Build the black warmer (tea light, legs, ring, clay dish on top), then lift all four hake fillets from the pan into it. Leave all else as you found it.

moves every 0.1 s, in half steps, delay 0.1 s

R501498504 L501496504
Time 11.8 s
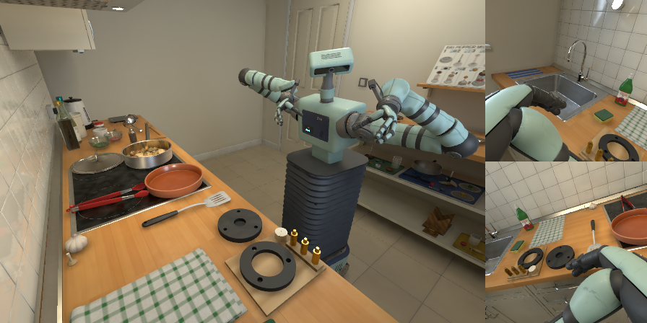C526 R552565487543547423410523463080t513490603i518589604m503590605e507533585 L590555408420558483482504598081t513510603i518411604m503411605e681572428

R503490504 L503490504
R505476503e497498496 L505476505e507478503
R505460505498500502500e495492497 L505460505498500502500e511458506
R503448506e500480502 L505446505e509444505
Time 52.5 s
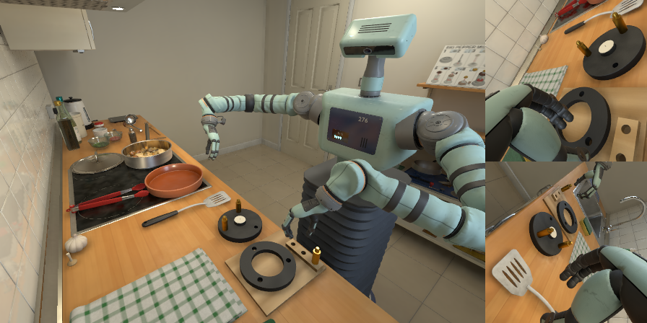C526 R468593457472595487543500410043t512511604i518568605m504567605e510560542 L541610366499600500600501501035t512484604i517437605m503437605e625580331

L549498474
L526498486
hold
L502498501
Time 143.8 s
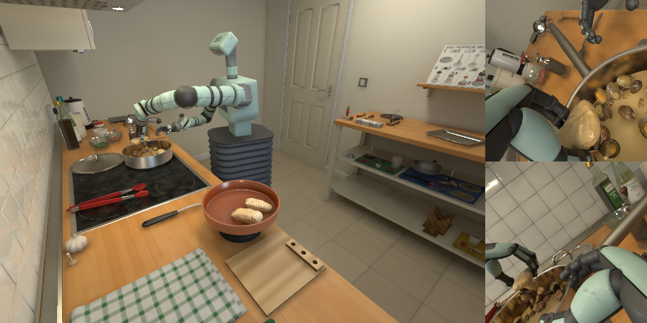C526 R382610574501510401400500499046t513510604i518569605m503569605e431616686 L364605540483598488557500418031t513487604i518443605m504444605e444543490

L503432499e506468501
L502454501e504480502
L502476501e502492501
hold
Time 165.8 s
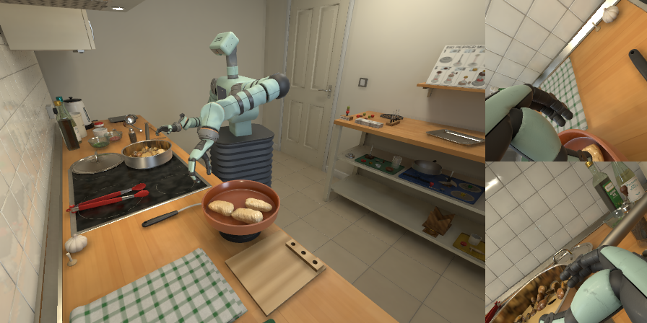C526 R383610574501510401400500499046t513510605i517569606m503569605e434618684 L466591414515598491556500583043t512488605i518433606m504432605e534531476

L420494569504508505500
L420492569504508505500
L419494571504510505500
L422494575504510505500
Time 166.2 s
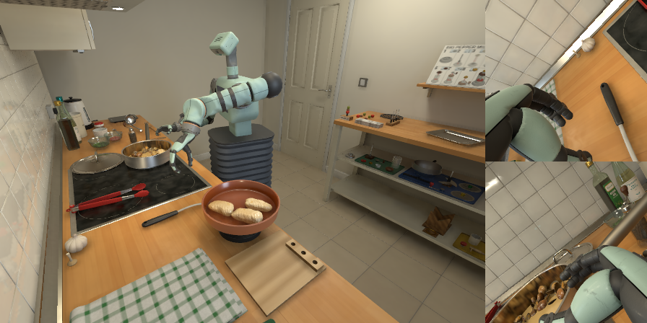C526 R383610574501510401400500499046t513510605i517569606m503569605e434618684 L448591428512599493561499580043t512488605i518433606m504432605e527530473

L425494576504508505500
L431496579504508505500
L435496584504510505500
L439496588504510505500
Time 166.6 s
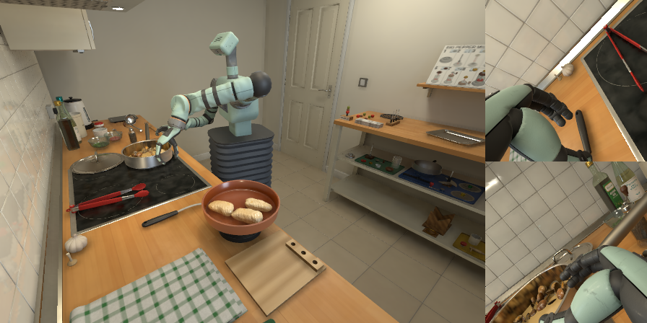C526 R383610574501510401400500499046t513510605i517569606m503569605e434618684 L431591445508600495566498575043t512488605i518433606m504432605e517529470

L442496592504508505500e446490495
L446498594504508505500e443488498
L448498593504508505500e442490500
L452500594504508505500
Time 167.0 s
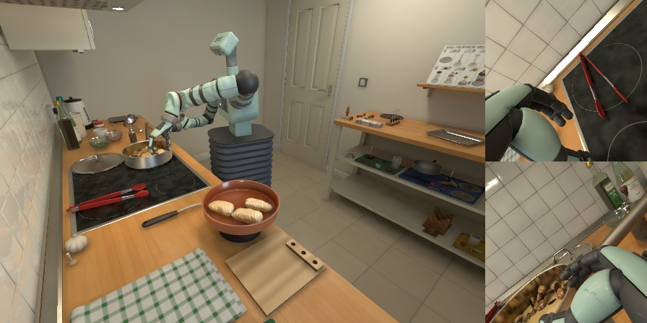C526 R383610574501510401400500499046t513510605i517569606m503569605e434618684 L418591465505600498571498571043t512488605i518433606m504432605e505527469

L455500598504510505500
L459500598504510505500
L461500599504508505500
L463500600504508505500
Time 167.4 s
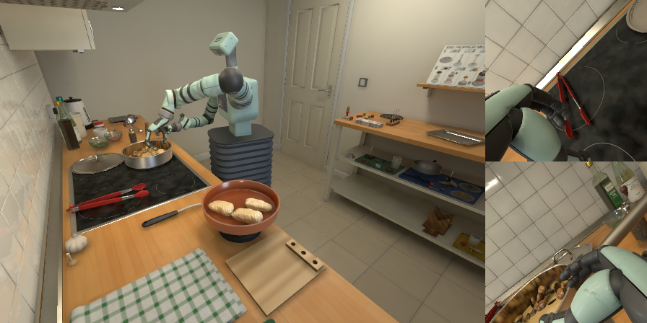C526 R383610574501510401400500499046t513510605i517569606m503569605e434618684 L408591486502600500575498566043t512488605i518433606m504432605e491526470

L464500601504508505500e426488523
L466500602504508505500e421486532
L469500601504508505500
L471502602504508505500
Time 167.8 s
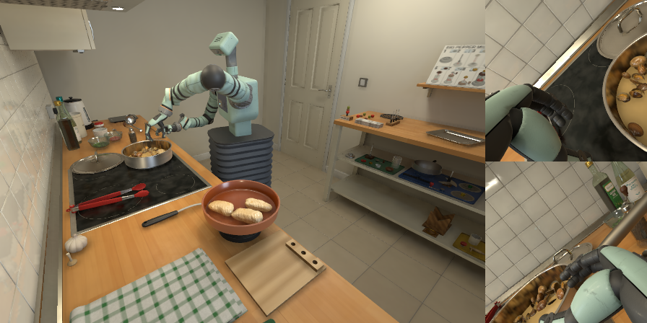C526 R383610574501510401400500499046t513510605i517569606m503569605e434618684 L399592508499600503579499561043t512488605i518433606m504432605e475523475

L471502602504508505500
L472502603504508505500
L474502604504508505500
L475502602503508504500
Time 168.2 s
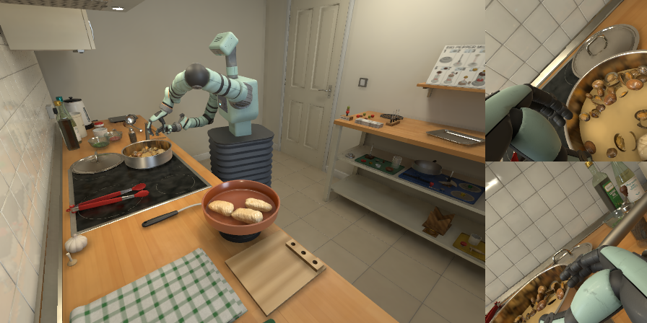C526 R382610574501510401400500499046t513510605i517569606m503569605e434618684 L393593531497600506582499557043t512488605i518433606m504432605e458522484

L478502596503508504500
L482502579503506504500
L488500559504504502500
L495498531504504502500
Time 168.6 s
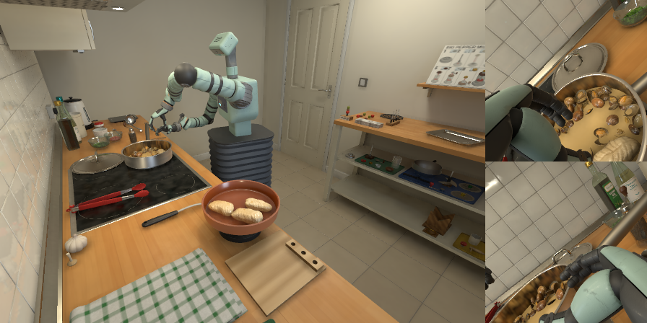C526 R382610574501510401400500499046t513510605i517569606m503569605e434618684 L388594548495600507585500553043t512488605i518433606m504432605e445523497

hold
hold
hold
hold
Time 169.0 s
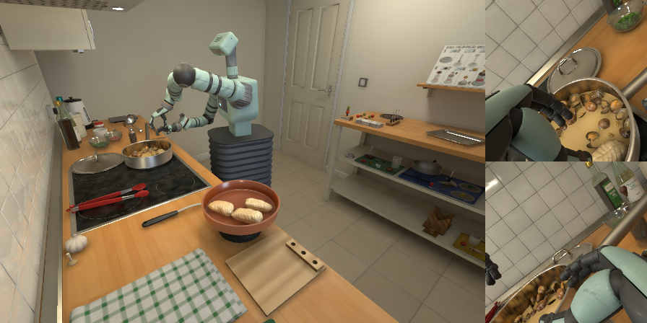C526 R383610574501510401400500499046t513510605i517569606m503569605e434618684 L387594552495599509586500551043t512488605i518433606m504432605e443523499

hold
hold
L501498498
hold
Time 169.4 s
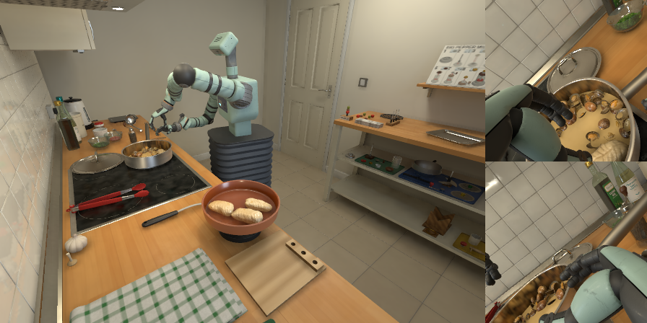C526 R382610574501510401400500499046t513510605i517569606m503569605e434618684 L387594552495599509586500551043t512488605i518433606m504432605e443523499

hold
hold
L498520499501494498500t500501500i500499500
L493546496503488495500
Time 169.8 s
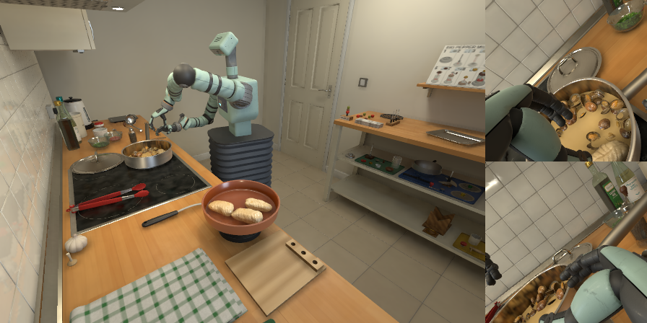C526 R383610574501510401400500499046t513510605i517569606m503569605e434618684 L387595552495599509585500552043t512489605i518433606m504432605e443523499

L487564495505486494500
L484576496505486494500
L490576497505490496500
L496568498503494499500
